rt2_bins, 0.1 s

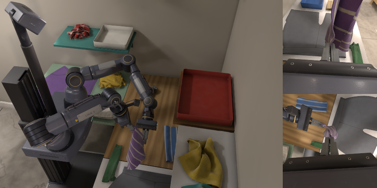R 483 -158 1162, 32 9 -94, 34 -94 2, 2. L 532 -94 960, -3 -87 -50, -100 4 -1, 2. Base. Camera 681 -927 2154, -13 70 -70, 99 16 -2

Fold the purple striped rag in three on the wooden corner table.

0 128 131 127 126 128 136 246 127 136 131 133 128 128 245 128 128 128
